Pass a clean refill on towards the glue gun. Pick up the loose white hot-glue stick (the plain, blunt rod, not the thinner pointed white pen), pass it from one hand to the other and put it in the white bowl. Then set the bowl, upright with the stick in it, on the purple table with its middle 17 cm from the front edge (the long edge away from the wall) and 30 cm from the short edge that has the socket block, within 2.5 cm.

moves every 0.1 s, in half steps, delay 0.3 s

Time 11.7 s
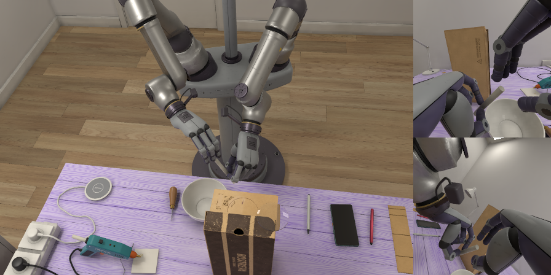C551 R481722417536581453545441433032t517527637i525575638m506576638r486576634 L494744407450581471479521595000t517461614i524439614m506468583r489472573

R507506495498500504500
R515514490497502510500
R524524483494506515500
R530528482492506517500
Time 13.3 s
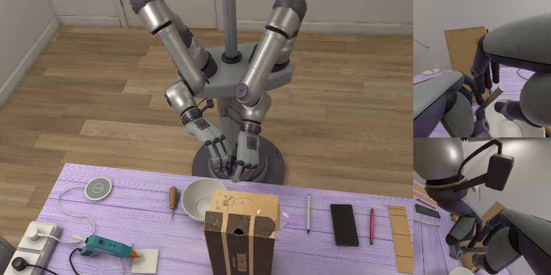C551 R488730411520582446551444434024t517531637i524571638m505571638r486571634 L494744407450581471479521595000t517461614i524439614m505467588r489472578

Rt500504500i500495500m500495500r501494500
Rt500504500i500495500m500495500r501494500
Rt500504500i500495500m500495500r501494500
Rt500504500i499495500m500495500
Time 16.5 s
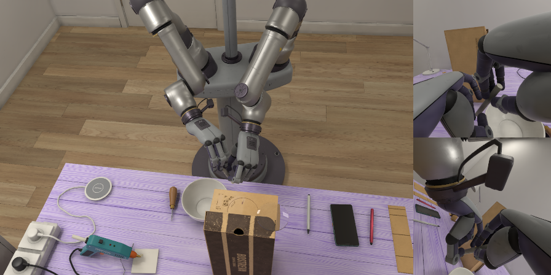C551 R488730411520582446551444434003t517541636i523560638m506560638r488555634 L494744407450581471479521595009t517471613i525427614m505464599r489470588

R488506497502506496500 L563488512489510489500
R479512493503512492500 L572476523484516482500
R467518490504516486500 L571470527482520480500
R459524489506520483500 L569468529481520477500
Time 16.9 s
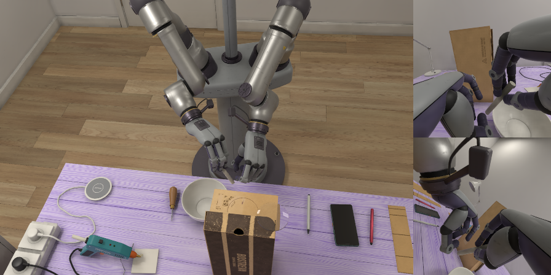C551 R487730411520582446550444434003t517541636i523560638m506560638r488555634 L499744407451582470480523595009t517471613i525427614m505464599r489470588

R453526488508524483500 L569468529479520477500
R451528486508524483500 L567468528480522479500
R449528486506524481500 L561470528482520480500
R451526486506524483500 L552474523484516484500
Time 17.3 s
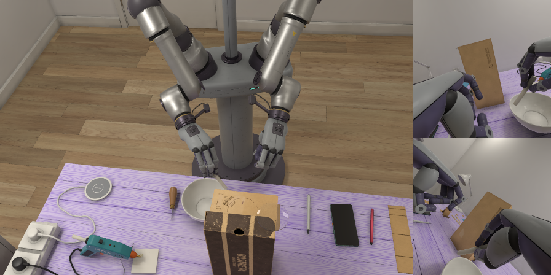C551 R481733409522582447537442427003t517541636i523560638m506560638r488555634 L515738412459584466498536593009t517471613i525427614m505464599r489470588

R455526486506524483500 L540482517489512489500
R463520489506518487500 L525492511495508493500
R473512493503512490500
R484510496503508494500
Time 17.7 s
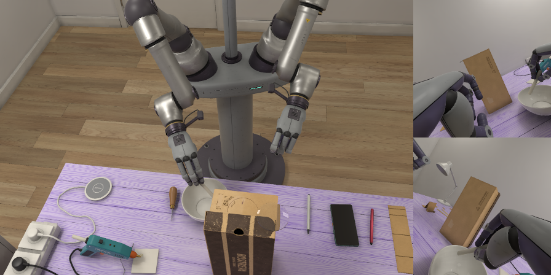C551 R469740406524581447512443418003t517541636i523560638m505560638r488555634 L530731419466585459519549585009t517471613i525427614m505464599r489470588

hold
R500500500
hold
L500498500
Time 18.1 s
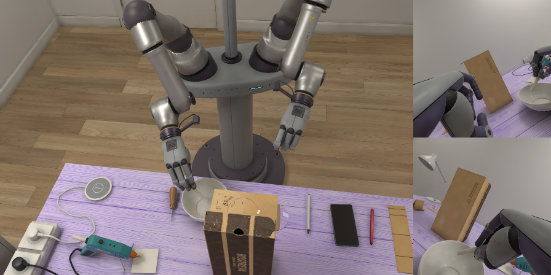C551 R464743404526581447501445416003t517541636i523560638m505560638r488555634 L532730420467585459522550584009t517471613i525427614m506464599r489470588

R502508498t501511497
R506522497500500496500
R509538495503500494500
R509548495503500494500
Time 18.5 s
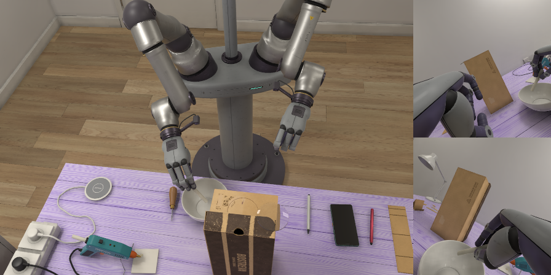C551 R464743404525581447501445416003t517541636i523560638m505560638r488555634 L532730420467585459522549584009t517471613i525427614m506464599r489470588

R509548495503500494500
R504540499
R500526500
hold
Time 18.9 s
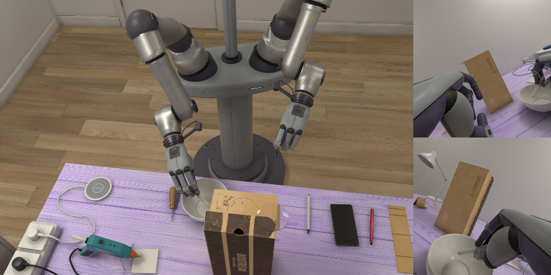C551 R466752403529581449499447415003t517540637i523560638m505560638r488555634 L532730420467585459522549584009t517471613i525427614m505464599r489470588

hold
hold
Rt501506499i500496499m500497499
Rt500501500i500501500m500501500
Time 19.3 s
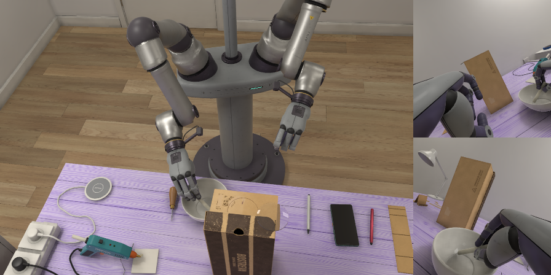C551 R466756403529581449498447415003t517540637i523560638m506560638r488555634 L532730420467585459522549584009t517471613i525427614m505464599r489470588

Rt500499500r500501500
Rt500499500i500502500m500502500r500502500
Rt500498500i500502500m500502500r500503500
Rt500497500i500503500m500503500r500504500
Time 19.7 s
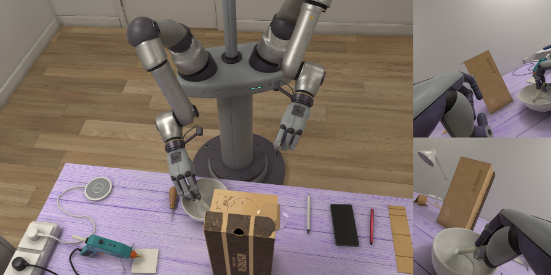C551 R466756403529581449498447415005t517539637i523561638m505561638r488555634 L532730420467585459522549584009t517471613i525427614m506464599r489470588

Rt500492500i501509500m500509500r499511500
Rt500487500i501514500m500512500r499515500
Rt500490500i501512500m500513500r498519500
Rr499512500
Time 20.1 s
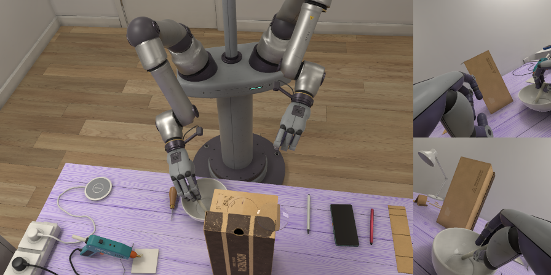C551 R466756403529581449499447415011t516537637i524564638m505564638r488558634 L532730420467585459522549584009t517471613i525427614m506464599r489470588

hold
hold
hold
hold
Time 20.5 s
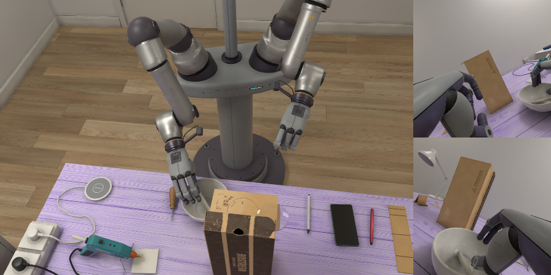C551 R466756403529581449499447415035t516526637i525577638m505578638r486578634 L532730420467585459522549584009t517471613i525427614m505464599r489470588

hold
hold
hold
hold
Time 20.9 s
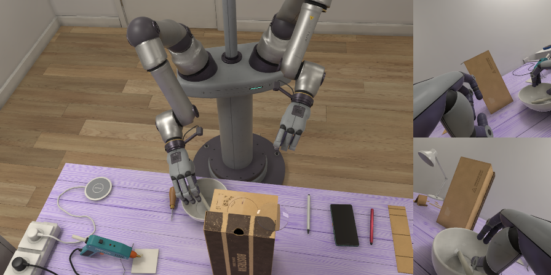C551 R466756403529581449499447415036t516525637i525577638m505578638r486578634 L532730420467585459522549584009t517471613i525427614m506464599r489470588

R502494502500502502500
R504486502500506504500
R505476507499514506500
R509464511499520510500
